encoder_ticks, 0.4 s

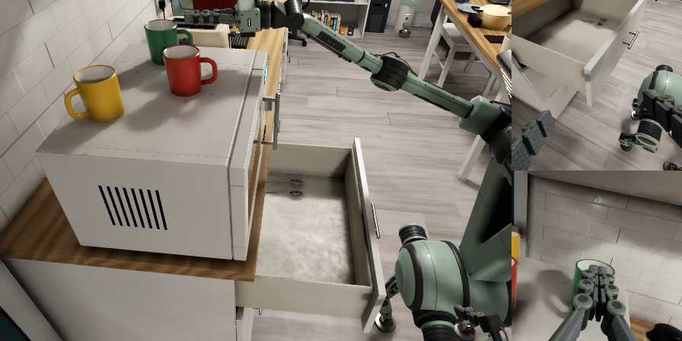R joints 106 15 -59 35 -126 34 13, 928 -172 1311, 99 17 -2, 17 -99 0, 0. L joints -30 57 60 123 -60 91 -30, 367 340 920, 35 -71 -61, -80 -57 20, 116. Torso joints 277. Camera 684 713 1631, 7 -74 -67, -99 -11 1
3254,2216,1374,2444,615,2438,2192,0,1704,2700,2729,3450,1361,3080,1705,116,277

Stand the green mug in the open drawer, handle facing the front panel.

3254,2216,1374,2444,615,2438,2192,40,1704,2700,2729,3450,1361,3080,1705,116,277
